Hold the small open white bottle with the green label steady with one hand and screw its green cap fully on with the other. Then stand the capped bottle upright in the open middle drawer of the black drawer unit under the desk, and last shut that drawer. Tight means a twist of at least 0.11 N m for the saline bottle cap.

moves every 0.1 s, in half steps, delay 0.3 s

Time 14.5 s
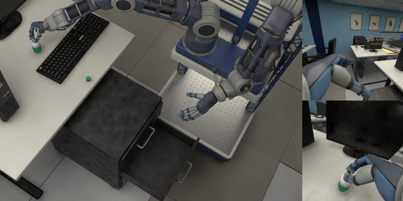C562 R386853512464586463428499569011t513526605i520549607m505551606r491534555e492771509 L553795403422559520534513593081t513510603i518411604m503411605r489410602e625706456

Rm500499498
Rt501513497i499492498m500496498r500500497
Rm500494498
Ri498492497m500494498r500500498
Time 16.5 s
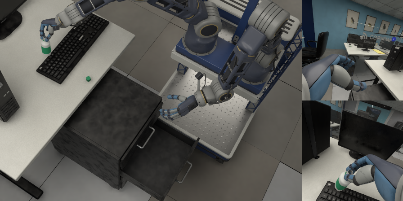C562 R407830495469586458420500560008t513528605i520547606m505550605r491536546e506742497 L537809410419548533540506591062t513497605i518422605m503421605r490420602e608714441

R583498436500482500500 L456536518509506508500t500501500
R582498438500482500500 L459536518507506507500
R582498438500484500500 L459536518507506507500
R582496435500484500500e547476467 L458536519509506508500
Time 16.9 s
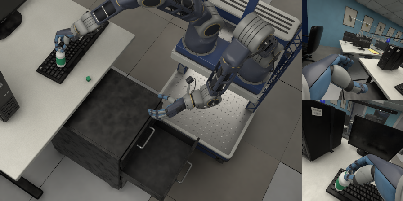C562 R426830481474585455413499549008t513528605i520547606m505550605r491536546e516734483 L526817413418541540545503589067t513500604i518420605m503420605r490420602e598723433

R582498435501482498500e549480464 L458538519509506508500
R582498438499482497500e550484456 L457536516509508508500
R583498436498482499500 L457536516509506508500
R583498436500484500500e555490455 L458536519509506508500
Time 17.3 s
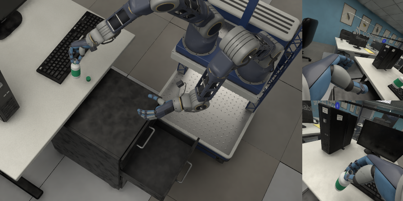C562 R443830467480586452407499538008t513528605i520547606m505550605r491536546e526729474 L517825417418533546549500587068t513501604i518420605m503420605r490420602e588733427

R583498436500484500500e562496448 L458538519510506507500
R580496436500482500500e564498449 L460534516508506506500
R579498438500482500500e565500452 L464530517507506507500
R573498444500484500500t501516495e563504458 L471526514505504506500
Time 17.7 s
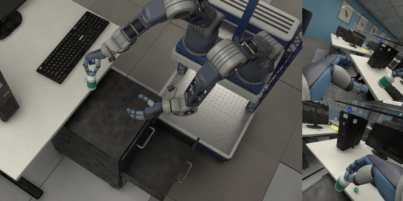C562 R462830453487586450403500525008t513528605i520547606m505550605r491536546e538726464 L507833421419525553554497584068t513501604i518420605m503420605r490420602e580744422

R563498451500488500500e558504465 L476522510504504505500
R548498463500490500500e545504473 L480514508503504502500
R535498473498492499500e536508476 L485510507503502502500
R522498486 L494506505
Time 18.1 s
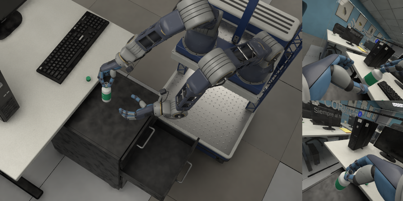C562 R478830440493586449401500513008t513528605i520547606m505550605r491536546e552726454 L499840424420518557557496582068t513501604i518420605m503420605r490420602e574754420

hold
hold
R502498501
hold
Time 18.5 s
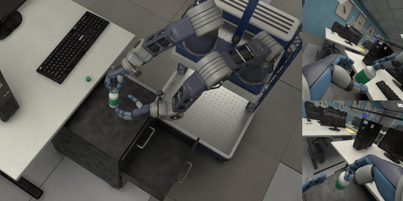C562 R485830435496586448400500509007t513528605i520547606m505550605r491536546e561727449 L497842425420516558558495581068t513501604i518420605m503420605r490420602e572759420

hold
L502496501
hold
hold
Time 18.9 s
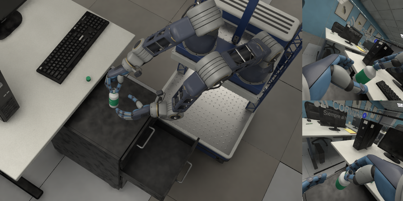C562 R485830435496586448400500509007t513528605i520547606m505550605r491536546e561727449 L497842425420516558558495581068t513501604i518420605m503420605r490420602e572759420

L499498504
L486500513497500501500
L472504522493500503500
L465506527492500502500e475512526
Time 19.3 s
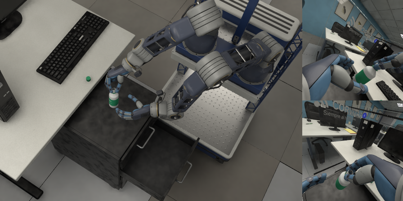C562 R485830435496586448400500509007t513528605i520547606m505550605r491536546e561727449 L497842425420516558558495581068t513501604i518420605m503420605r490420602e573758420

L463504528490500500500
L463504528489498502500
L465504527491498503500
L463504528492498502500
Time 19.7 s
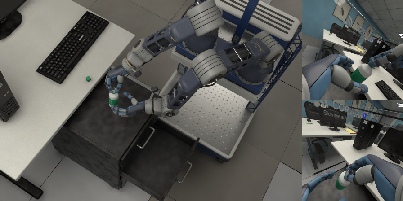C562 R485830435496586448400500509007t513528605i520547606m505550605r491536546e561727449 L490843429420518558559499581068t513501604i518420605m503420605r490420602e569760423

L463504528492498502500
L467504526492500502500
L475504519493500500500
L488500511
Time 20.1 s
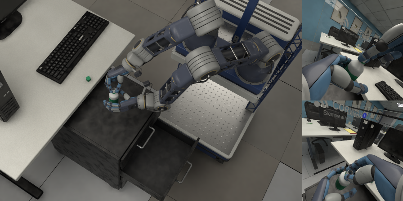C562 R485830435496586448400500509007t513528605i520547606m505550605r491536546e561727449 L482844435419521555558506582068t513501604i518420605m503420605r490420602e564763428

L497498505
L501498503
hold
Lt500494500i500505500m500505500r500505500
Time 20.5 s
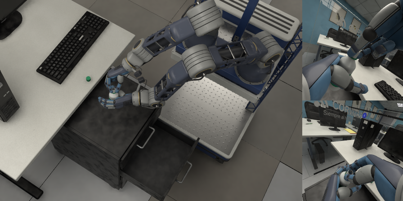C562 R485830435496586448400500509007t513528605i520547606m505550605r491536546e561727449 L477845438419523554557509581068t513501604i518420605m503420605r490420602e561765432

hold
Lt500495500i500505500m500505500r500505500
Lt500495500i500505500m500505500r500505500
Lt500495500i500505500m500505500r500505500
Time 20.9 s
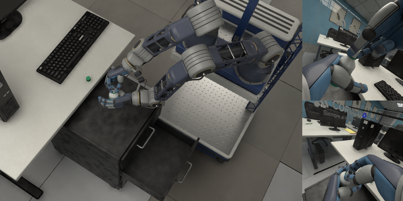C562 R485830435496586448400500509007t513528605i520547606m505550605r491536546e561727449 L477845438419523554557509581063t513498604i518423605m503423605r490423602e561765432

Lt500495500i500505500m500505500r500505500
Lt500495500i500505500m500505500r500505500
Lt500495500i500505500m500505500r500505500
Lt500496500i500505500m500505500r500505500
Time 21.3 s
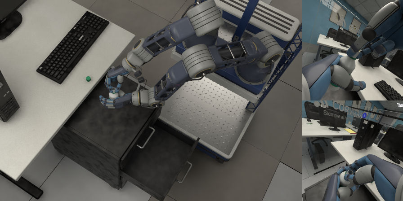C562 R485830435496586448400500509007t513528605i520547606m505550605r491536546e561727449 L477845438419523554557509581050t513492604i518429605m504429605r490429602e561765432

Lt500496500i500505500m500505500r500505500
Lt500496500i500505500m500505500r500505500
Lt500496500i500505500m500505500r500505500
Lt500496500i500505500m500505500r500505500
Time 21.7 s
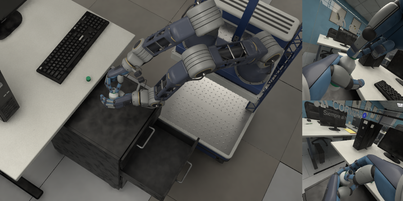C562 R485830435496586448400500509007t513528605i520547606m505550605r491536546e561727449 L477845438419523554557509581039t513487604i518435605m504435605r490435602e561765432

Lt500496500i500505500m500505500r500505500
Lt500496500i500505500m500505500r500505500
Lt500496500i500505500m500505500r500505500
Lt500496500i500505500m500505500r500505500
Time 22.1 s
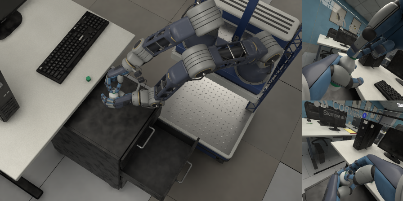C562 R485830435496586448400500509007t513528605i520547606m505550605r491536546e561727449 L477845438419523554557509581028t513482604i517442605m504441605r490441602e561765432

Lt500495500m500505500r500505500
Lt500495500i500499500m500505500r500505500
Lt500501500m500505500r500505500
Lm500505500r500505500
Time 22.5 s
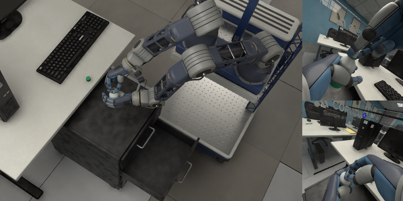C562 R485830435496586448400500509007t513529605i520547606m505550605r491536546e561727449 L477845438419523554557509581018t513478605i517448605m504448605r490447602e561765432

Lm500505500r500505500
Lt500499500i500501500
Lt501485496i500508498m500502498r500501500
Lt503473490i499515495m500505496
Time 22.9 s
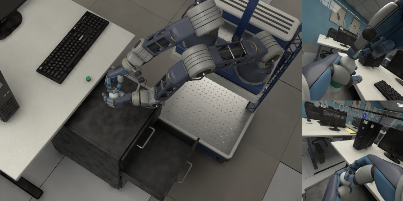C562 R485830435496586448400500509007t513529605i520547606m505550605r491536546e561727449 L477845438419523554557509581015t513478605i518446606m504454606r490454602e561765432

Lt504468484i499518492m500507495r500504498
Lt502479490r501508496
Lt502483492i500512495r501509496
Lr501506497
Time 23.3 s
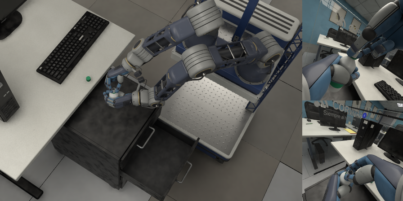C562 R485830435496586448400500509007t513529605i520547606m505550605r491536546e561727449 L477845438419523554557509581000t514464601i517454603m504459603r490455602e561765432

Lr501503499
Lt501482491
R502498501t501512496i499494498m500494497
Rt500504499i500498499m500498499
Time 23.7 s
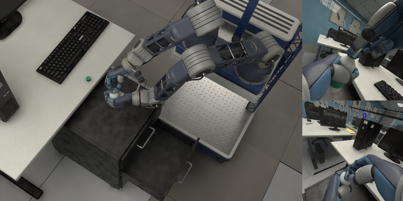C562 R485830435496586448400500509007t513529605i520547606m505550605r491536546e561727449 L477845438419523554557509581000t514463600i516455603m503462601r490461599e561765432

Rt500499500i500501500m500501500
Rt500497500i500503500m500503500
Rt500495500i499505500m500505500
Rt500485499i500516499m500516499r500499504
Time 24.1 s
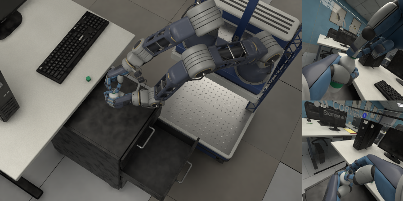C562 R485830435496586448400500509009t513528605i521548606m505551605r491536546e561727449 L477845438419523554557509581000t514463600i516455603m503462601r490460600e561765432

Rt500488499i499515499m500511500r500497505
Rt500493499i500510499m500506500r500498506
Rt500499500i500502500r500499505 Lt501483492
Rm500499500
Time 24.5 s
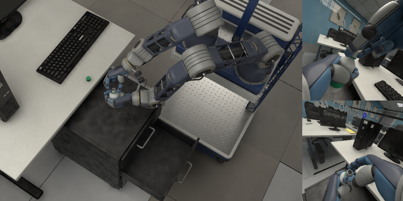C562 R485830435496586448400500509029t513518605i520559606m505562605r491535549e561727449 L477845438419523554557509581000t514463600i516455603m503462601r490460600e561765432

Rr500500502
hold
Rr500500501
hold
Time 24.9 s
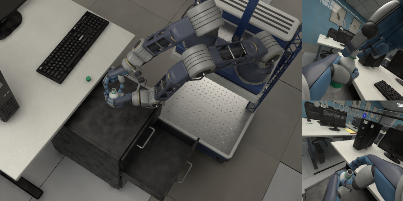C562 R485830435496586448400500509036t513515605i520564605m505564605r491534555e561727449 L477845438419523554557509581000t514463600i516455603m503462601r490460600e561765432

hold
R501476506
R501454513502498501500 Lt500484493
R492454522505490503500
R480468532509480504500
R471490538514474505500
R467510540516470509500
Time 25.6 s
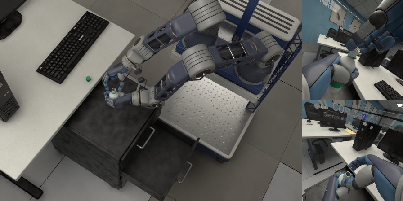C562 R485826436496586449400500508036t513515605i520564605m505564605r491534555e562723453 L477845438419523554557509581000t514463600i516455603m503462601r490460600e561765432

R467520540516468509500
R467520540517466507500
R467520540517466507500
R465520539517468507500
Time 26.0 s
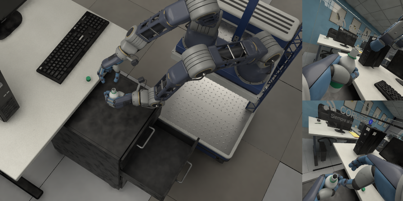C562 R479824443500590457401495490036t513515605i520564605m505564605r491534555e555721458 L477845438419523554557509581000t513464601i516456602m503462601r490460600e561765432

R465520539517468507500
R467520540516468509500
R467522540516468509500
R465526539517468507500
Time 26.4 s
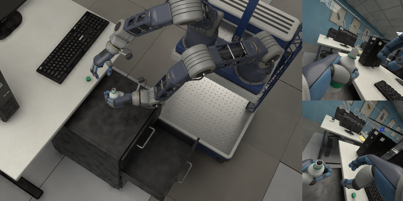C562 R471829452505595469407493464036t513515605i520564605m505564605r491534555e543728457 L477845438419523554557509581000t513464601i516456602m503462601r490460600e561765432

R464542541517468507500
R465560544516470509500
R469576542514474507500 Lt499484493r500504498
R472586537513476506500
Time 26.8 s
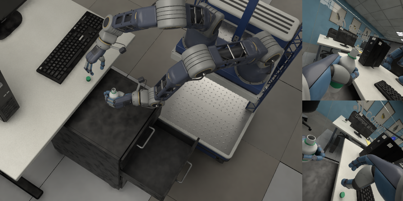C562 R464834461505598483419494442036t513515605i520564605m505564605r491534555e532735457 L477845438419523554557509581000t513464601i516456602m503462601r490460600e561765432

R476584532509480504500
R480574530507486505500
R487556523507490505500
R491538513505492503500
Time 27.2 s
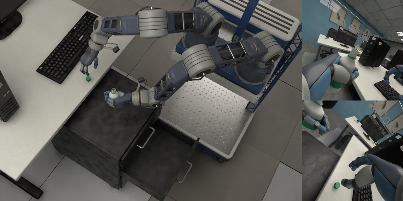C562 R456850470502600495433498426036t513515605i520564605m505564605r491534555e517750457 L477845438419523554557509581000t513464601i516456602m503462601r490461599e561765432

R497516505
R501502503
hold
Li500512495r501502499
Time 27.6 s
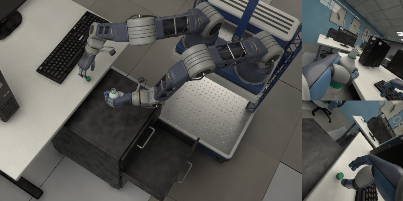C562 R452864475500600500440500420036t513515605i520564605m505564605r491534555e509762459 L477845438419523554557509581000t513464601i516456602m503462601r490461599e561765432

R502498501
Li501513494
R502500501 Li502514493
R500512500
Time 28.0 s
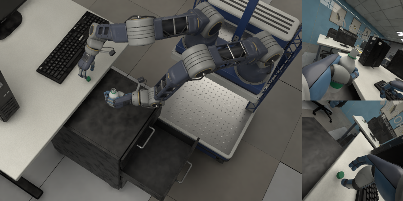C562 R452864475500600500440500420036t513515605i520564605m505564605r491534555e509762459 L477845438419523554557509581000t513464601i515456602m503462601r490461599e561765432

R500528500 Li499508496r500502499
R500534500 Lt500483492i498505498
R501534498
R501532498 Li499508497
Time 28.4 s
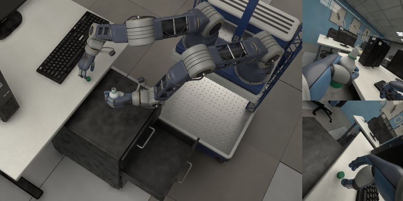C562 R452866475500600500440500420036t513515605i520564605m505564605r491534555e509763459 L477845438419523554557509581000t513464601i519458602m503462601r491461599e561765432

R500528500 Lt500484493i499510495
R500516500
hold
Li499508497
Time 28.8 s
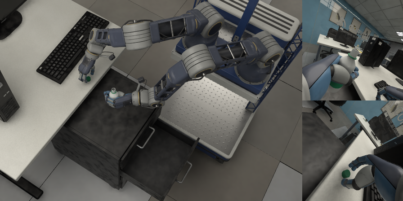C562 R452873475500600500440500420036t513515605i520564605m505564605r491534555e506769459 L477845438419523554557509581000t513464600i518456602m503462601r490461599e561765432

hold
Rt500505500i500495500m500495500
hold
Rt500505500i500494500m500495500
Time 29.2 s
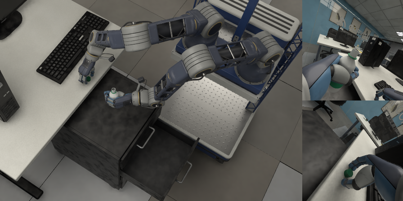C562 R451876475500600500440500420036t513515605i520564605m505564605r491534555e506771459 L477845438419523554557509581000t513464601i518457602m503462601r490461599e561765432

Rt500505500i500494500m500495500
Rt500504500i500494500m500495500
Rt500505500i500494500m500495500
Rt500505500i500494500m500495500
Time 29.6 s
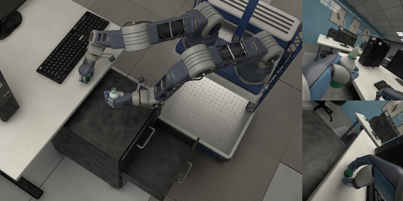C562 R451876475500600500440500420027t513519605i520559605m505559605r491534555e506771459 L477845438419523554557509581000t513464601i519456602m503462601r490460599e561765432

Rt499500500i500499500m500495500
Rt500502499i499498499m500499499
Rt501508498i499495499m500498499r500500499
Rt501514496i499493498m500497498r500500497
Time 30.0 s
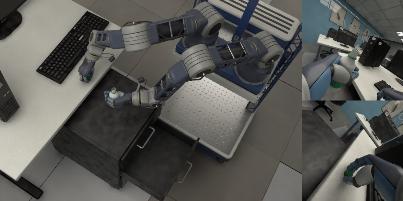C562 R451876475500600500440500420017t513523605i520552606m505553605r491534555e506771459 L477845438419523554557509581000t513464601i519456602m503462601r490460599e561765432

Rt501512497
Rm500495498r500500498
Rt502511497r500500498 Lt501484493i498509496
Rt502512497r500500498
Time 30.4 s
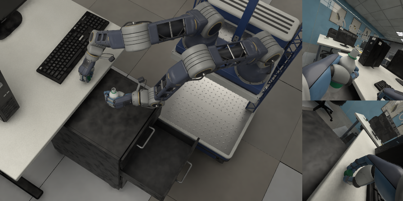C562 R451876475500600500440500420015t513524604i520552606m505552605r491534554e506771459 L477845438419523554557509581000t513464601i519456602m503462601r490460599e561765432

Ri499493498r500500498
Rr500500498
R502496501t502513496r500501498 Li499510495
R502484501r500501498 L502496501502500501500
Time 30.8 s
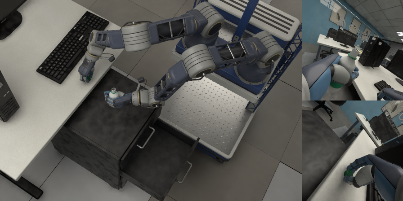C562 R451876475500600500440500420015t512524604i520551606m505552605r491534551e506771459 L477845438419523554557509581000t513464601i518456602m503462601r490461599e561765432

R502470501500498500500 L502496501503500502500
R503458499500492500500e509476497 L502496501506500502500
R504448501500486500500i498492497r500501499e510472500 L502498501509500501500i500511495
R503438499500476500500e511466505 L503498499509500501500
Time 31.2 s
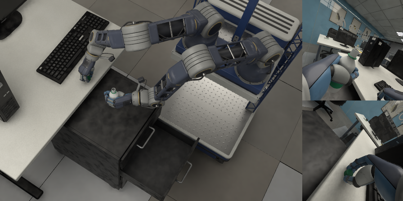C562 R451875475500600500440500420014t513525604i521551606m505552605r491535549e506770459 L477845438419523554557509581000t513464601i517456602m503462601r490461599e561765432

R505432496500468500500 L503496499508500503500
R511430488500462500500r500501499 L502496501506500502500i502513494r500501500
R518432481500460500500m500494498 L502496501506500502500
R524438473501458498500t502513496 L502496501504500501500
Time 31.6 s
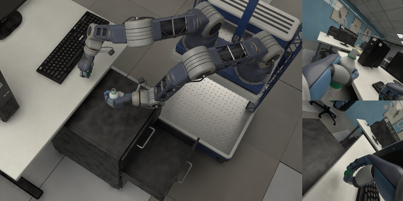C562 R452864475500600500450500414014t513525604i521551606m505552605r491536548e508763459 L477845438419518556557505582000t512464601i514456602m503462601r490461599e562766430

R527442468499456497500t502514496 L502496501503500499500i499508497
R529444464498454499500e521476490
R531444466500452500500e524478487
R531446466500452500500e524476490 Li499510495r501503499
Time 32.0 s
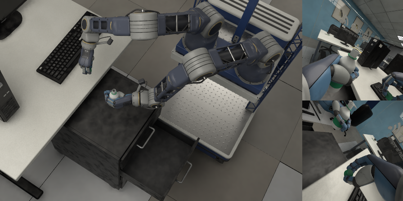C562 R455850471500600500477500403014t513525604i521551606m505552605r491537547e512755460 L477845438419515556557502582000t513464601i518458602m503462601r490460600e562767429

R531444466500452500500e523476492
R532446464500450500500e523478492
R531446463498450499500e523482492 Lt502484493i501512494
R531446463499450497500e521484490
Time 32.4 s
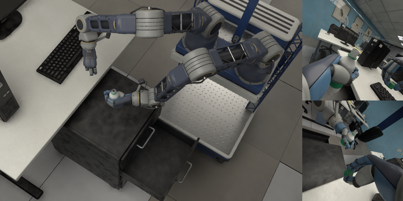C562 R461838463500600500513500401014t513525604i521551606m506552605r491537547e517749458 L477844438419515556557501582000t513464601i517457602m503462601r490460600e562767429

R532444464500450500500e524482490
R533448462500450500500
R535454461500452500500 Li501510495
R539468454501454498500e522482496
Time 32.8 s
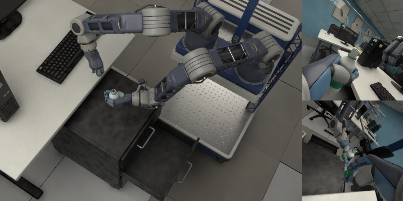C562 R468826455500600500549500413014t513525604i521551606m506552605r491537547e522744456 L477844438419515556557501582000t513464601i516457602m503462601r491461599e562767429

R544482450501454498500e521484495 Li499508497
R541498451500454500500e515490496 Lt501483493i497503499r500503498
R539506454498456499500e511496495
R532510464498460499500e504500498 Lt501484493i499509496r500502499
